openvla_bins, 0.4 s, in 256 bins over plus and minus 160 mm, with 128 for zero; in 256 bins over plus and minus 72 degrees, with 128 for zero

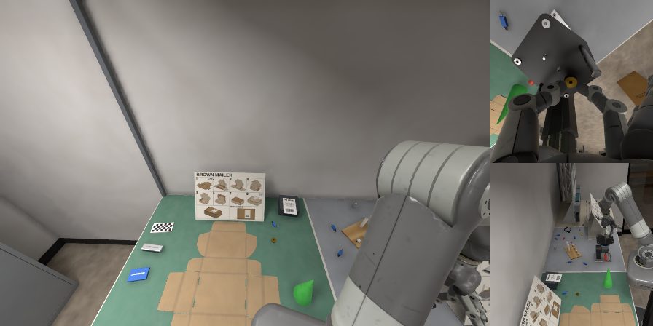R 573 410 535, -6 86 50, 67 41 -62, 15, tips 0 -20 175, 30 124 157, 0 18 178, -30 125 157. Base. Camera 903, 0 -79 -62

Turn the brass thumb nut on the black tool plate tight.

128 135 132 132 160 146 0 128 132 127 128 123 132 128 121 126 128 123 132 128 128 128
